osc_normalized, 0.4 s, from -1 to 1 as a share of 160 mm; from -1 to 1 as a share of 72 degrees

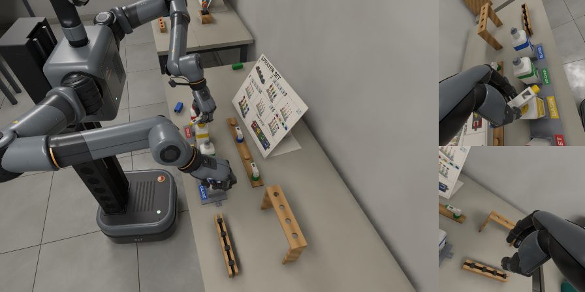R 470 -469 1084, 0 0 -100, 100 0 0, 28, tips 16 24 123, 26 69 124, 6 69 124, -13 40 66. L 438 -77 965, -13 21 -97, -57 78 25, 13, tips 17 -30 123, 25 -60 124, 6 -60 124, -13 -40 60. Base. Camera 450 -871 1720, 5 64 -76, 100 -8 0

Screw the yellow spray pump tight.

[0.000, 0.000, 0.000, 0.000, 0.000, 0.000, 0.41, 0.000, 0.000, 0.000, 0.000, 0.000, 0.000, 0.000, 0.000, 0.000, 0.000, 0.000, 0.000, -0.013, 0.001, -0.001, -0.003, -0.002, -0.601, 1.00, 0.000, 0.000, 0.000, 0.000, 0.000, 0.000, 0.000, 0.000, 0.000, -0.001, -0.009, -0.010, 0.000, 0.000, 0.000]
